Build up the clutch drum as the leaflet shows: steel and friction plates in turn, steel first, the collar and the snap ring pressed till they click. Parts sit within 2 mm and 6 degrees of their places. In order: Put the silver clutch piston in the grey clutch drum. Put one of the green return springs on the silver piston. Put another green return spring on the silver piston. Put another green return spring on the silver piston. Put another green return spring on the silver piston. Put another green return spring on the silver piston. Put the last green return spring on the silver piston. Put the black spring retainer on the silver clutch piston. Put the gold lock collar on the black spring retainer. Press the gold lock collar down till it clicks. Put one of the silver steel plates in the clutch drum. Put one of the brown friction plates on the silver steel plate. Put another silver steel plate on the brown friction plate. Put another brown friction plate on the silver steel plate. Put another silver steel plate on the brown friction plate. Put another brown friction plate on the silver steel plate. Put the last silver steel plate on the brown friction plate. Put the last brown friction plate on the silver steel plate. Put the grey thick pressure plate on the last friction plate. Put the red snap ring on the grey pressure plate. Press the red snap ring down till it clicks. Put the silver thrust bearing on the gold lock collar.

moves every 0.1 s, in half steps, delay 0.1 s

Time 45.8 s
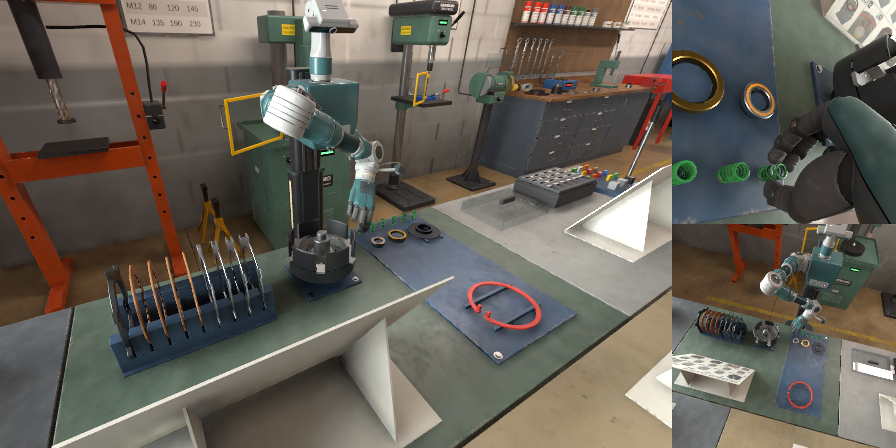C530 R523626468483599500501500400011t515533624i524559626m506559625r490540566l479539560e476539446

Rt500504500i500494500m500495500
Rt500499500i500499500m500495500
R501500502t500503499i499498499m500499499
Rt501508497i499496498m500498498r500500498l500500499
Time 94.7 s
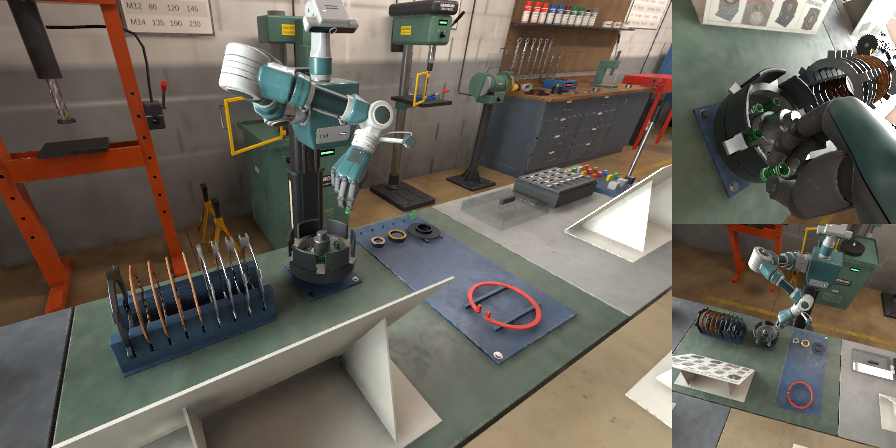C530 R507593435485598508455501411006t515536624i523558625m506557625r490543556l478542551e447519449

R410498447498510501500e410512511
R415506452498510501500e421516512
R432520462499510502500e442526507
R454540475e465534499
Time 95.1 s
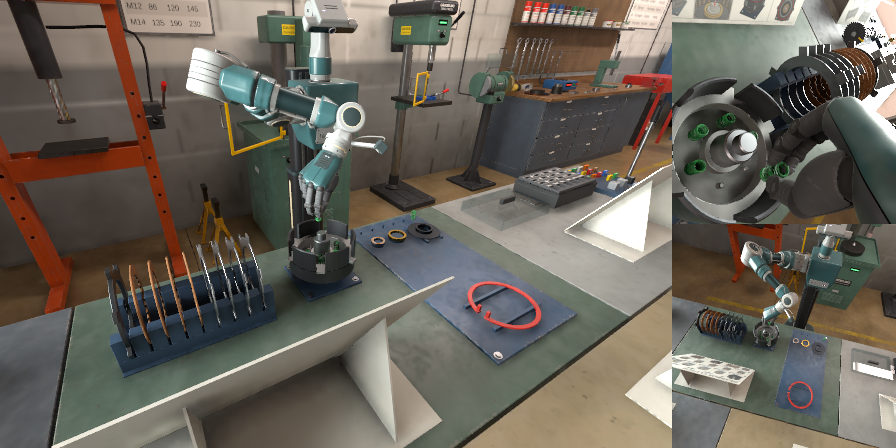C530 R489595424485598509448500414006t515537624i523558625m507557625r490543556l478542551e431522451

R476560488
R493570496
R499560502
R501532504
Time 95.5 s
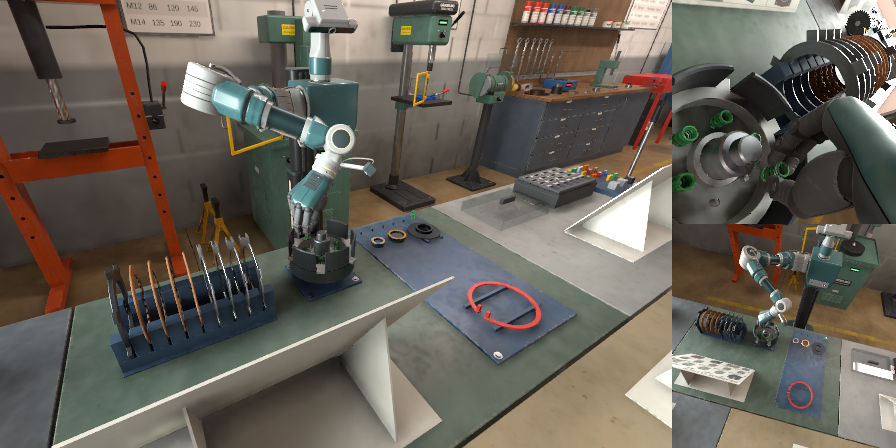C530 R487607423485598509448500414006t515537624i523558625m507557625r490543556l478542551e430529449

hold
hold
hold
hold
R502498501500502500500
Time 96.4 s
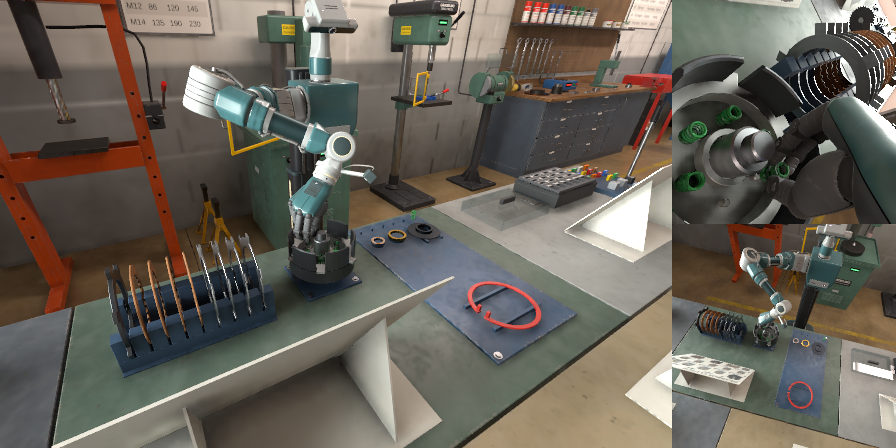C530 R487608423485598509448500415006t515537624i523558625m507557625r490543556l478542551e431529449

hold
R501512502
R501524502
R501530504
R501524504
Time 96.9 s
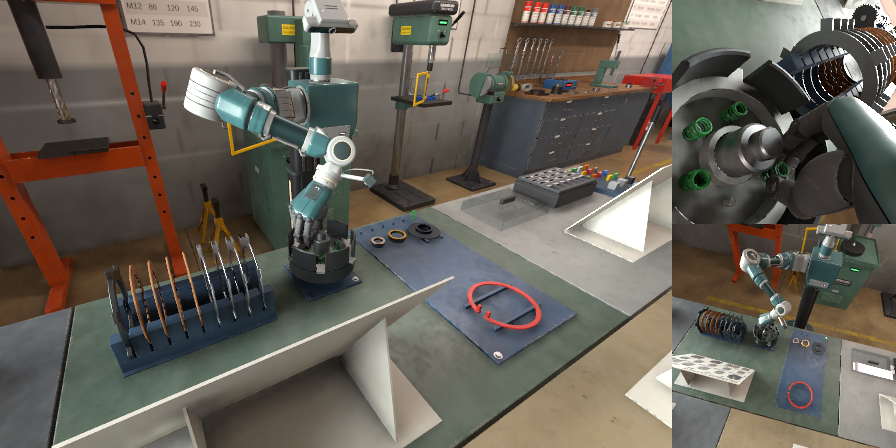C530 R487612423485598509448500415006t515537624i523558625m507557625r490543556l478542551e432531448

R499514504
hold
hold
hold
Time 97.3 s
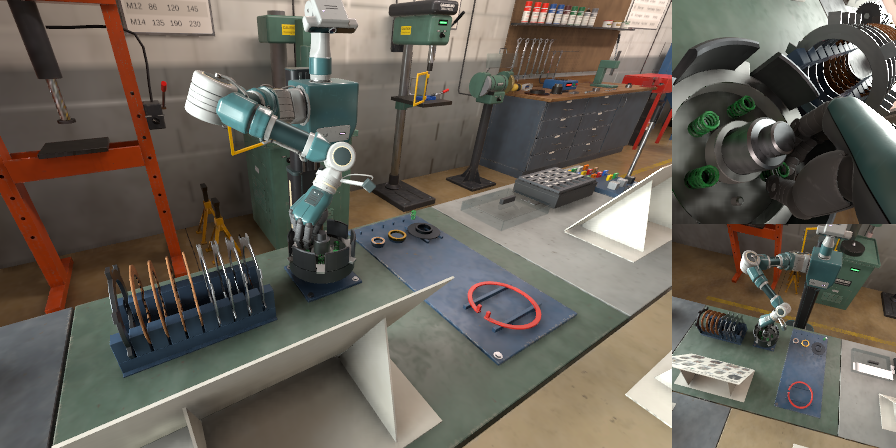C530 R487614423485598509448500415006t515537624i523558625m507557625r490543556l478542551e432532448

Rt502507498i499495499
Rt501502499i500498499m500499499
Rt500499500i500501500m500501500
Rt500499500i500502500m500502500
Rt500499500i500502500m500503500
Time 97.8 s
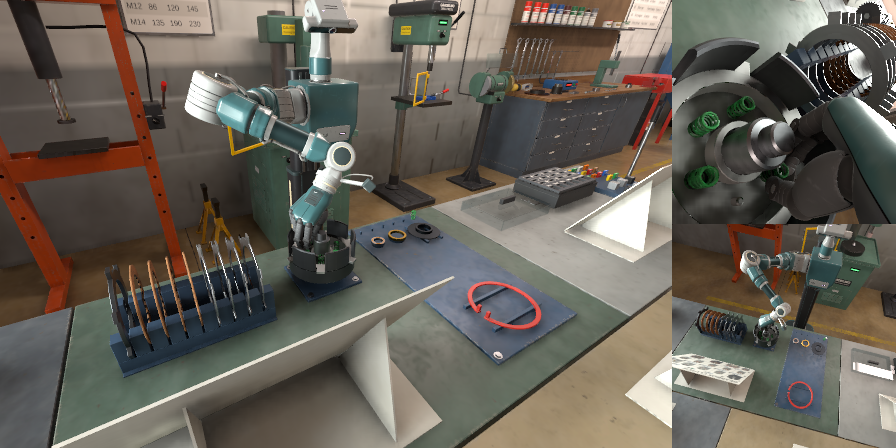C530 R487614423485598509448500415008t515535624i524559625m507558625r490543556l478542551e432532448

Rt500498500i500502500m500503500
Rt500495500i500505500m500505500r500499501l500499501
Ri500504500r500499502
Ri500502500r500498506l501498505
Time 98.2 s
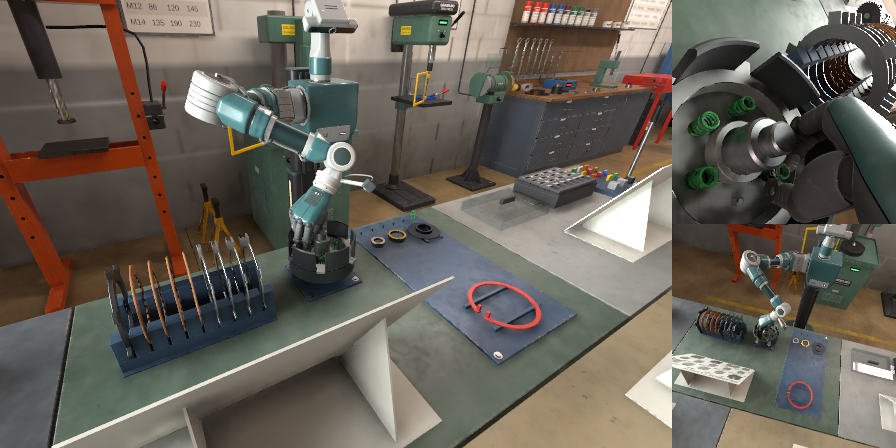C530 R487614423485598509448500415017t515531624i523564625m507563625r490542557l478541551e432532448

Rr500499504l501499504
Rl501498504
Rr500498503l500499504
R502496501r500498503l500499504
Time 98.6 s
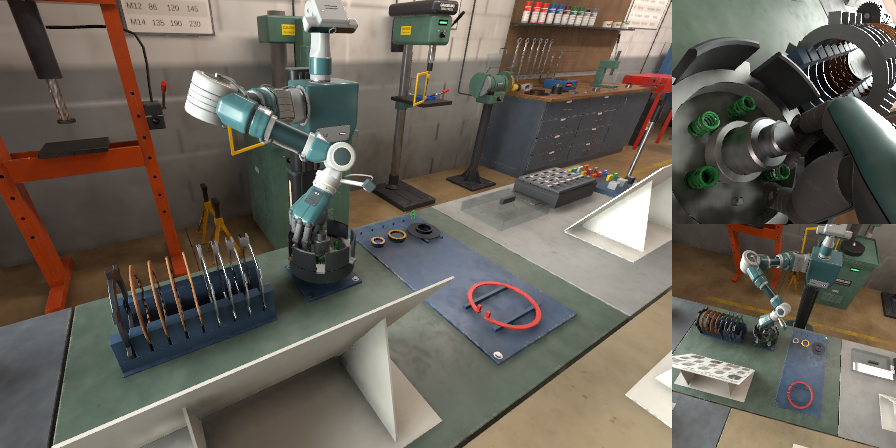C530 R487614423485598509448500415019t515530624i523564625m507564625r490541562l479539556e432532448

R502480501r500499503l500500503
R501460502r500500502
R499444504
R501434504r500501501
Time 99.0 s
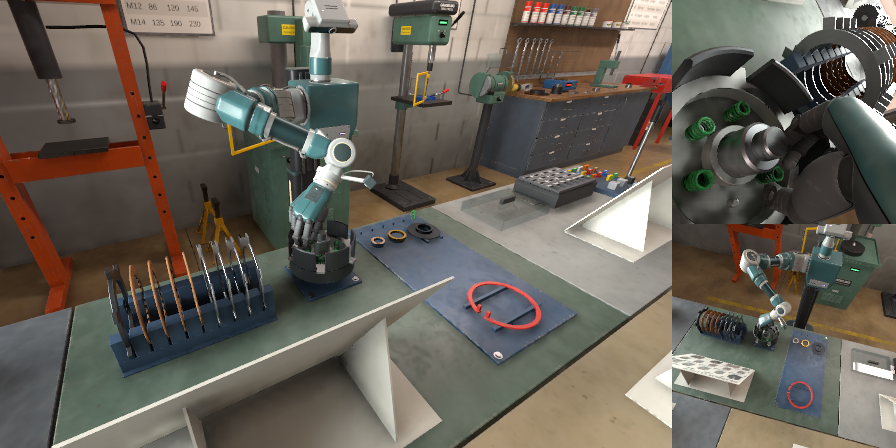C530 R487609423485598509448500415019t515530624i523564625m507564625r490539565l478539559e430530449

R501424504r500501501
R501424504
R501448504e490476511
R501480504500500500500
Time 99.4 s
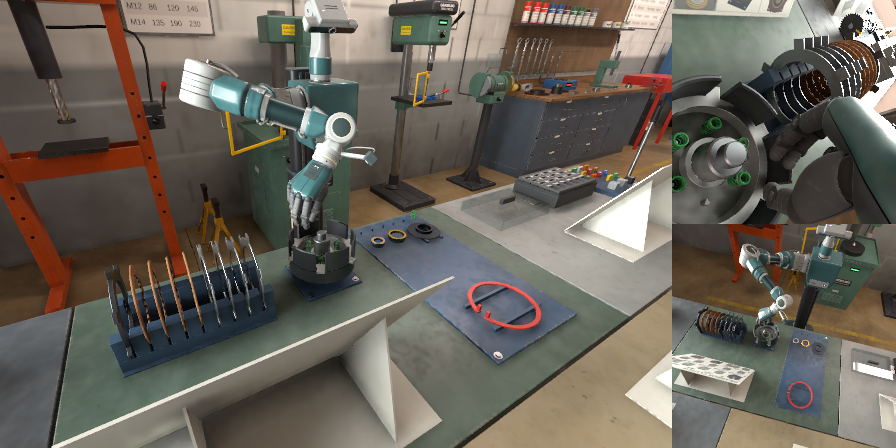C530 R487594423485598509448500415019t515530624i523564625m507564625r490540566l479539559e428524451

R502498501
hold
R508498506500498500500t500497500i500503500m500503500
R541498529500494500500t500496500i500504500m500504500
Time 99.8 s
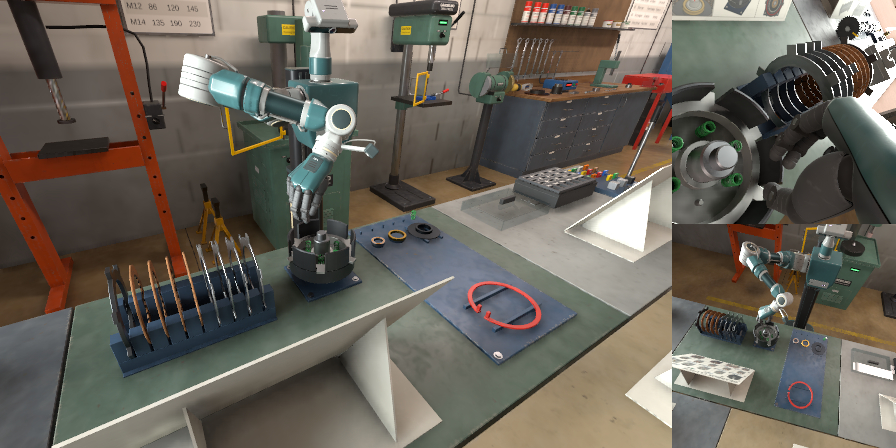C530 R487593423485598509448500415020t515529624i523564625m507565625r490540566l479539559e428524451

R580498554500488500500t500496500
R604500566500486500500
R606500567500486500500
R603502568500486500500e599488493
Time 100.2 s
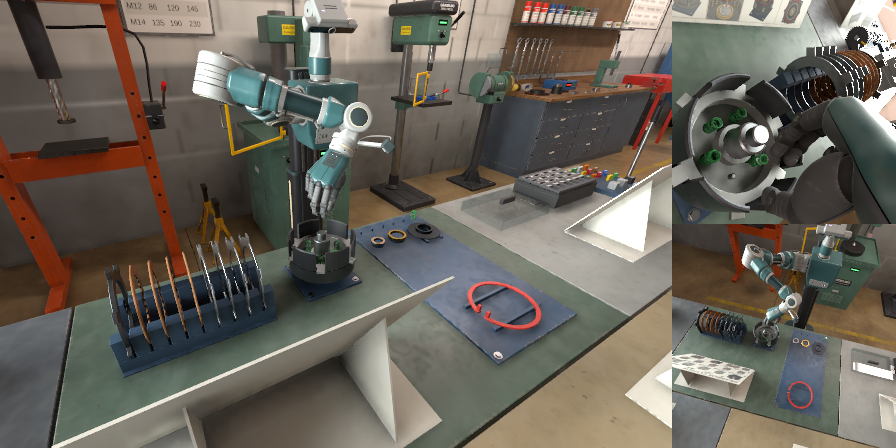C530 R503593433484598508455500411027t515526624i523568625m507568625r490540566l479539559e445521448

R597504572500486500500e603488500
R596510574499488498500e603490506
R592516575499490498500e608482517
R589524578500492500500e609486523
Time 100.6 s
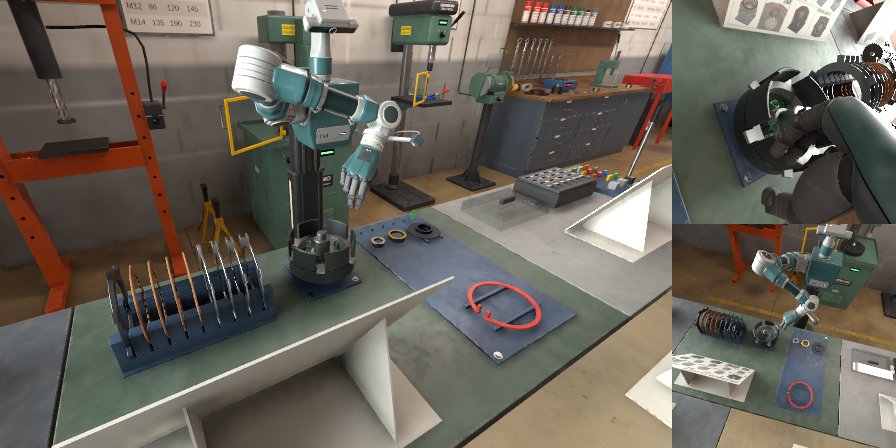C530 R525596449484598506464500407027t515525624i523568625m507568625r490540566l479539559e467518450

R585528581500492500500e608502526
R582532584502494499500
R580532585501494498500
R580532587499494498500
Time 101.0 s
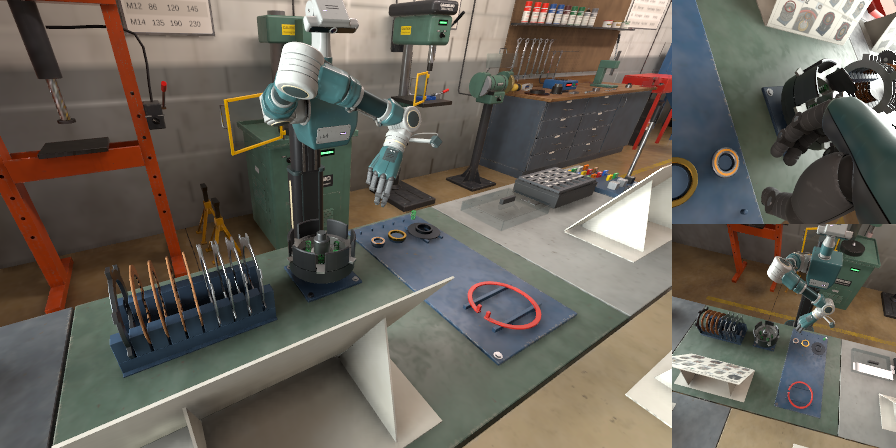C530 R540601463483598506468500405027t515525624i523568625m507568625r490540566l479539559e489520456

R580534587500494500500e596548537
R582536586500494500500e589578531
R579536583500494500500e579604527
R579536583500494500500e576612536
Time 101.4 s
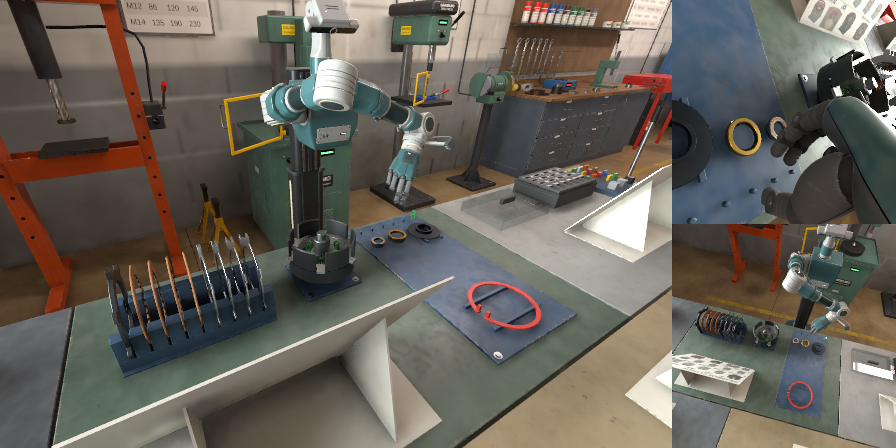C530 R556608481483598505472500404027t515525624i523568625m507568625r490540566l479539559e508535463

R572532578500494500500e570600548
R545522552e542560535
R516508523e514522513
Re500504500
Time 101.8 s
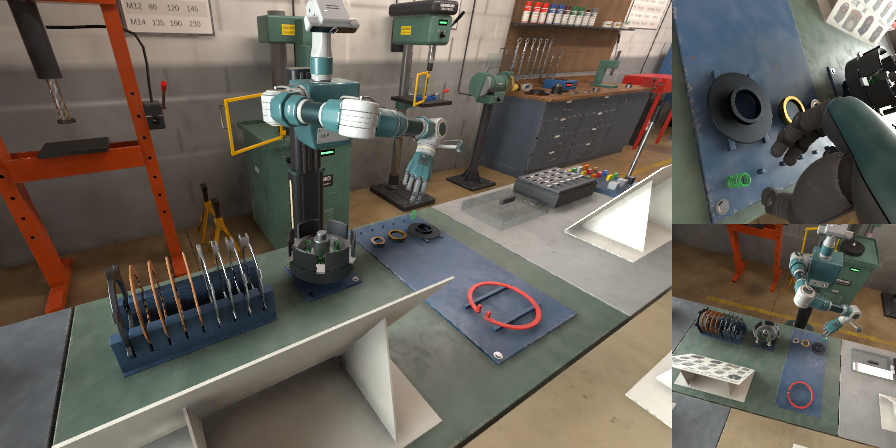C530 R569614494482598504475500403027t515525624i523568625m507568625r490540566l479539559e518548470

hold
hold
hold
R498500501
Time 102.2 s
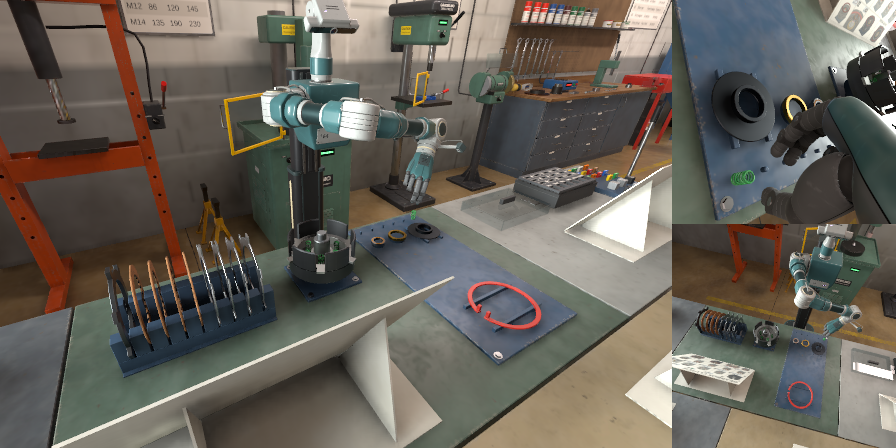C530 R568613493483598504475500403027t515525624i523568625m507568625r490540566l479539559e517548470

hold
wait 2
R499532502
R501564502
R501568502e499582502
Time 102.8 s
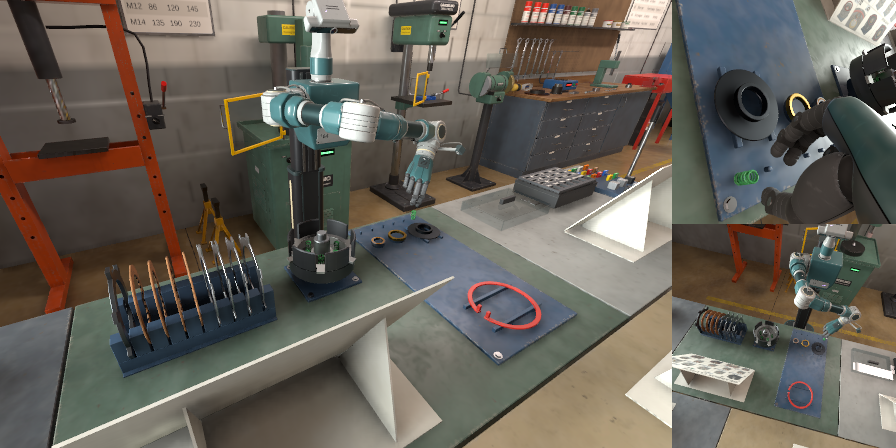C530 R568620493483598504475500403027t515525624i523568625m507568625r490540566l479539559e518552470

R501548502e491578498
R497526503e494548500
hold
hold
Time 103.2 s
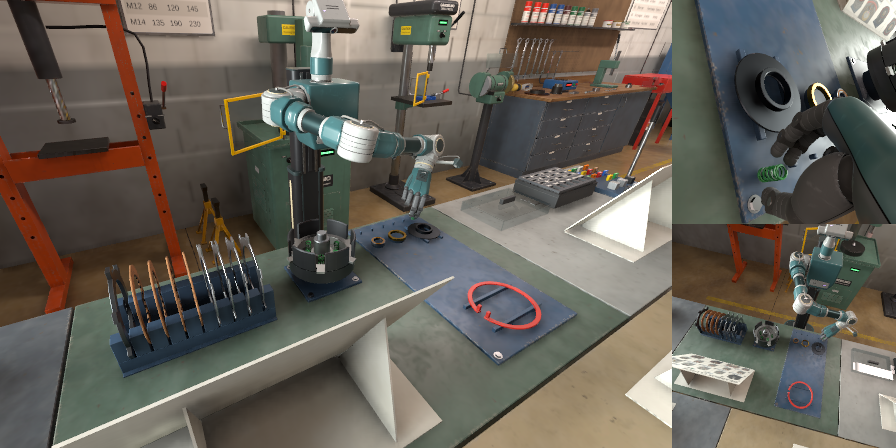C530 R569626493483598505475500403027t515525624i523568625m507568625r490540566l479539559e517562470

hold
Rt500503500i500498500m500498500
Rt500505500i500495500m500496500
Rt500505500m500496500
Rt500505500i500495500m500495500
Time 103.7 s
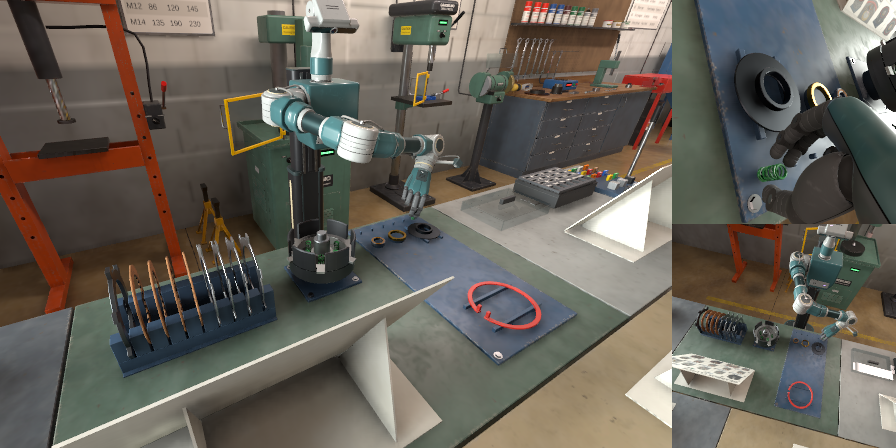C530 R569626493483598504475500403020t515529624i524564625m507565625r490540566l479539559e517562470

Rt500504500i500495500m500495500
Rt500504500i500495500m500495500
Rt500504500i500495500m500495500
Rt500504500i500495500m500495500
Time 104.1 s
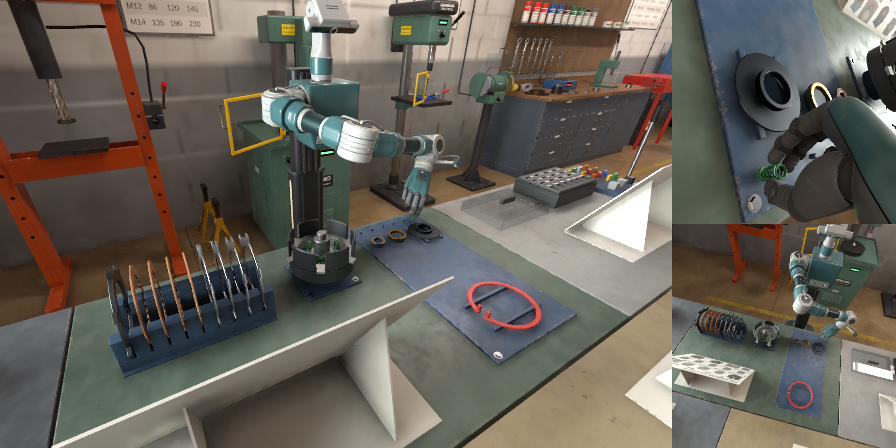C530 R569626493483598504475500403010t515534624i524559626m507559625r490540566l479539559e517562470

Rt500499500i500499500m500495500
Rt500503499i500498499m499499499
Rt501508497i499497498m499499498r500500499l500500499
Rt501511497i499496499r500500497l501500497
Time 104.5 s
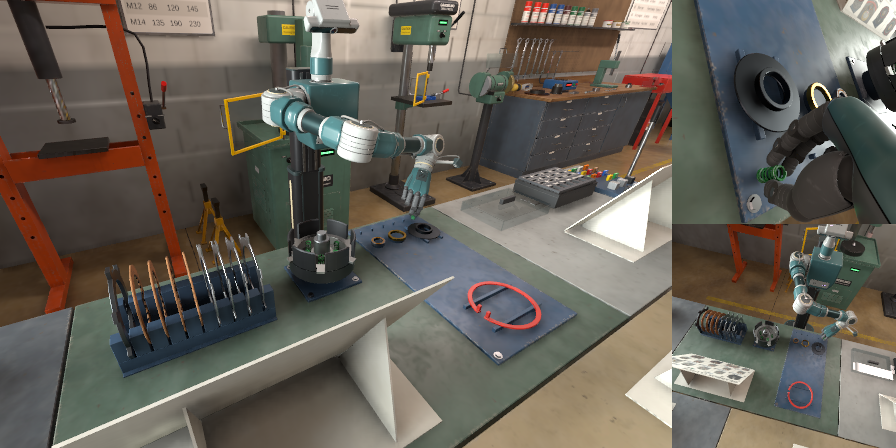C530 R569626493483598504475500403008t515534624i524558625m506557625r490540566l479539559e517562470

Ri499496499m500498499
Rt501507498r500500497l501501497
Ri499494497m500497499r500500497l501501497
Ri499494498
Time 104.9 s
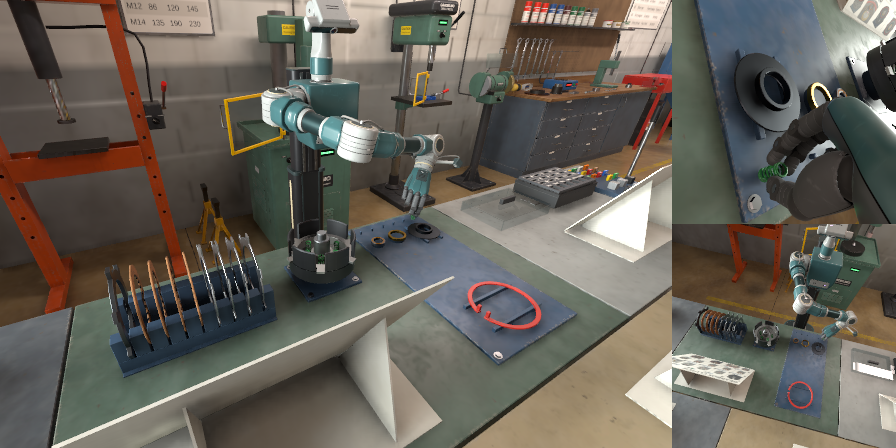C530 R569626493483598504475500403007t514536624i524558626m506557625r491540562l479540556e517562470

Rt502507498r499500497l500500498
Rr499500497l500500498
hold
R498496501
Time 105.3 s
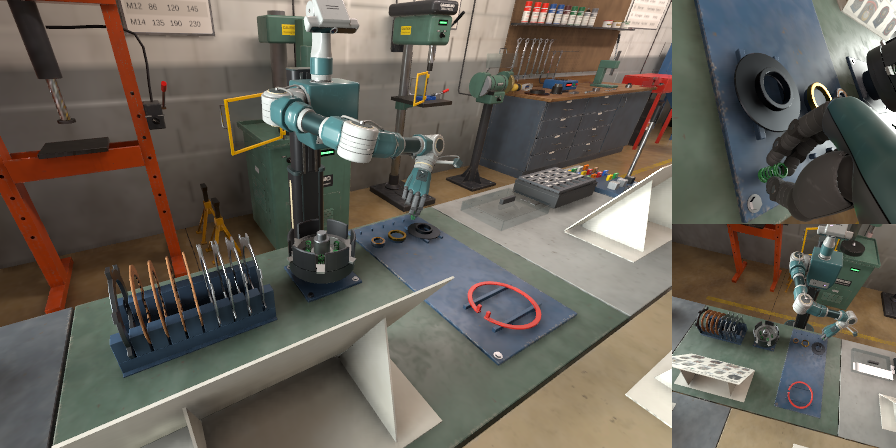C530 R569626493483598504475500403006t514536624i524558626m506557625r490540558l479540553e517562470

R498478501r500501498l500501499
R492458494500502500500e498462492
R472450472500510500500e478450473
R450456449500520500500r500501499l500501499e457448455
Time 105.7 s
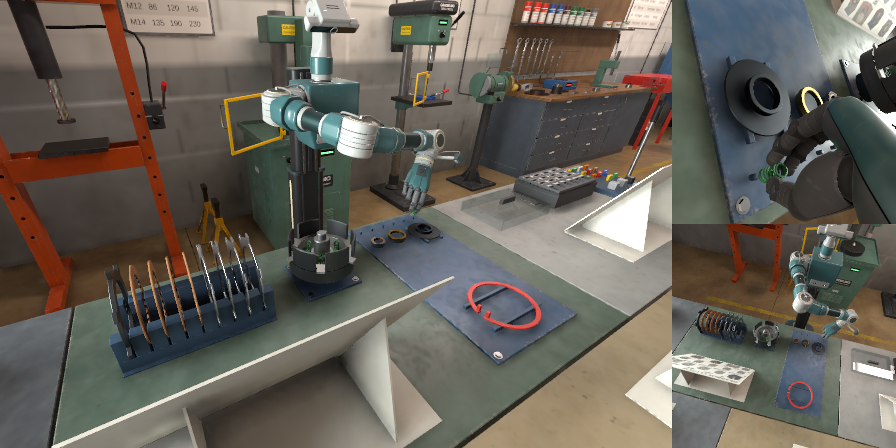C530 R567619491483598505472500404006t514536624i524558626m506557624r490541557l478541552e515556467

R430460431500526500500t502508498i498494498r500502499e439454441
R425458425500528500500e430438446
R422458423500530500500t502509497i498493497m500497499e426420453
R423456425500530500500t502510497e427406465
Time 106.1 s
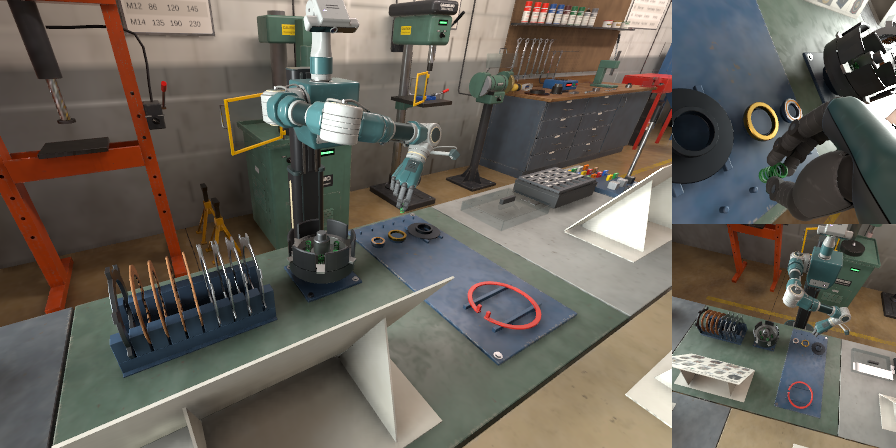C530 R552612476485599508454500411006t514536624i523558625m506557624r490543556l478542551e502543457

R423456425500530500500e426400476
R425458425500530500500i499493498e425416482
R424458423500530500500e419442482
R424458423501528502500e421442490
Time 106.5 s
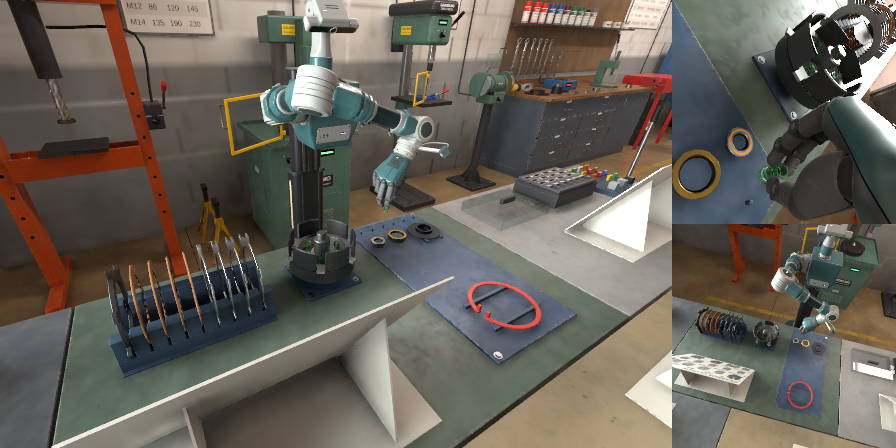C530 R536603460487599511437501423006t514536624i524558625m506557625r490543556l478542551e485526452

R425460425501528502500e430434502
R428460430500530500500e433446503
R430466436500532500500
R429472440501532502500t502506498i499494498m500498499
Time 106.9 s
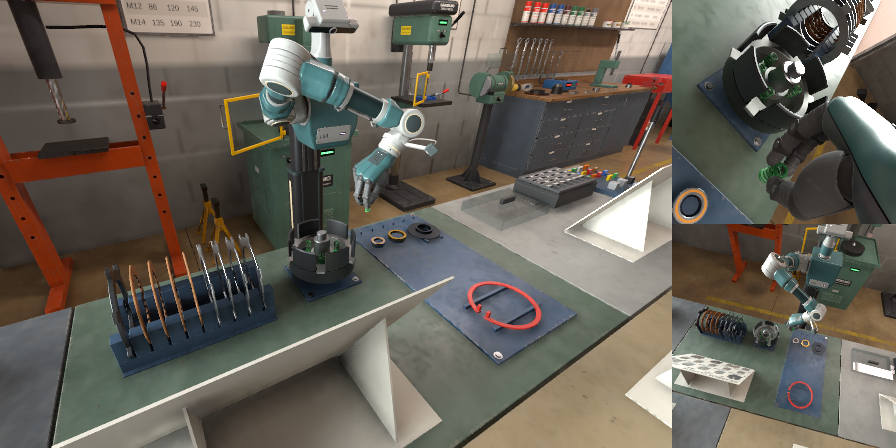C530 R521595445490599514422501438006t514536624i524557625m506557625r490543556l478542551e470516451

R430480446499534502500
R432486454498536501500
R434492461500538500500
R435496465501540502500
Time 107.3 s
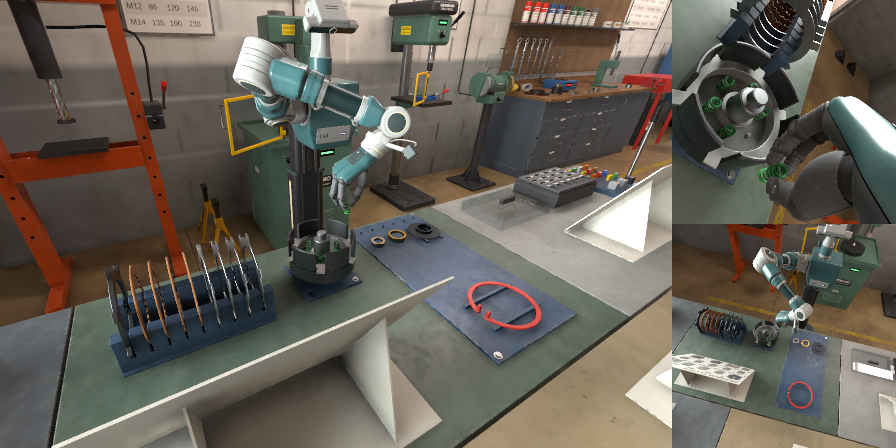C530 R506592434494598517407501463006t514535624i524557625m506557625r490543556l478542551e457517450

R441506470501538502500e462508496
R450516476498532501500
R464532482498524501500
R477546490501516502500
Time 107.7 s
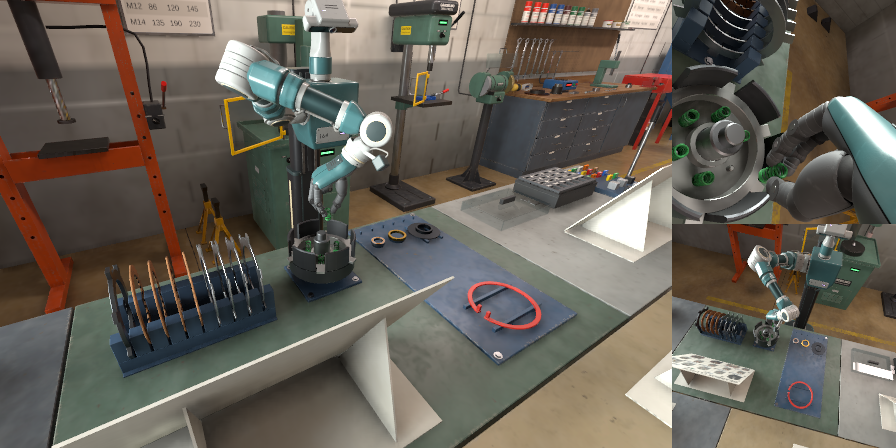C530 R497596429497599517402500482006t514535624i524557625m506557625r490543556l478542551e450519449

R489562497501508502500
R496568501e502546485
R501546504
R501516502
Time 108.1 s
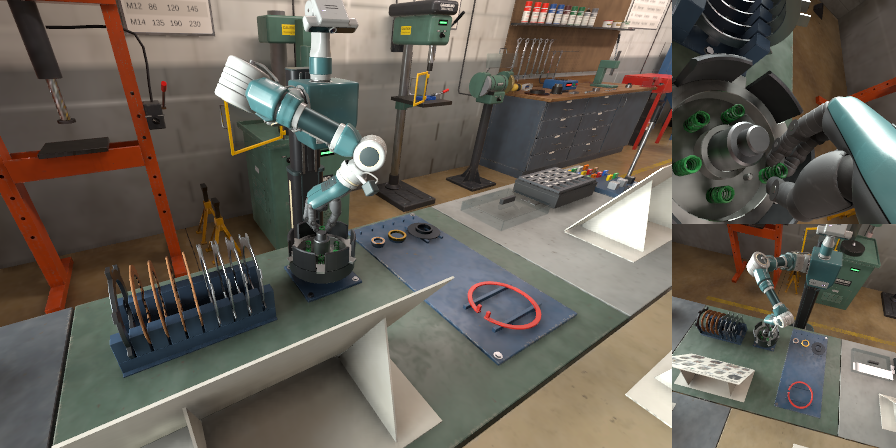C530 R495608428497598518401499485006t514535624i524557625m506557625r490543556l478542551e451527446

hold
R501498504
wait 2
R503500503
hold
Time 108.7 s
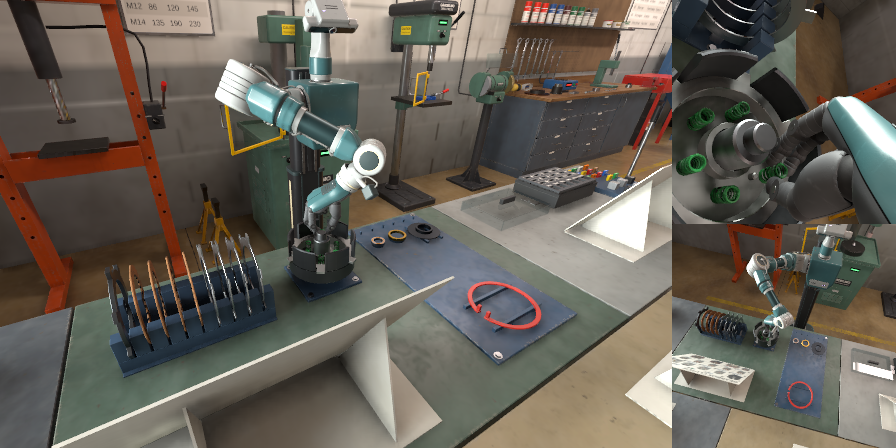C530 R495608428497598517401500485006t514535624i524557625m506557625r490543556l478542551e451527446

hold
Rt503507499m500499500
hold
hold
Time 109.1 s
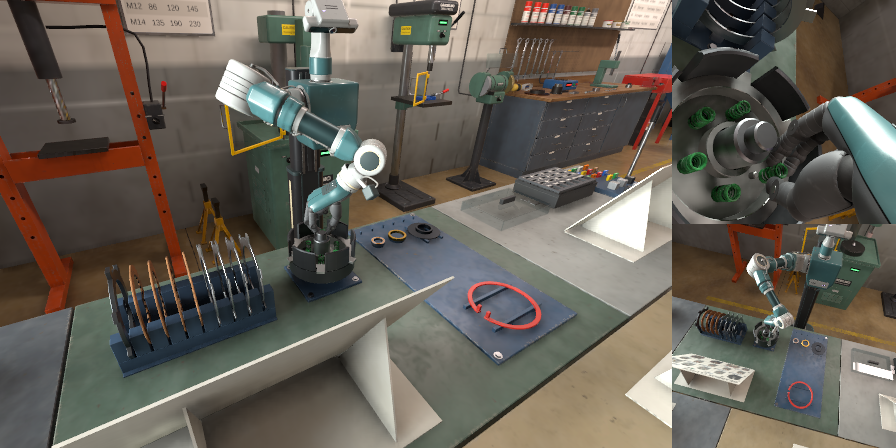C530 R496608428497598517401500485006t515535624i524557625m506557625r490543556l478542551e451527446

R499510502
R498522501
R498528501
R501524502
